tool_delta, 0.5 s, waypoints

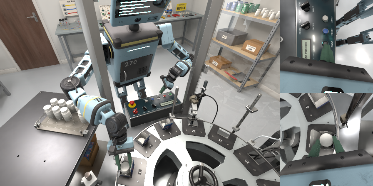R -82 665 270, 14 86 -50, -99 9 -12, 40. L 157 738 867, -47 88 -7, -13 1 99, 0. Base. Camera 904, -1 65 76, 100 2 0

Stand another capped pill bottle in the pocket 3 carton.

R492500514499500499461 L500500500500500500501 B500500500
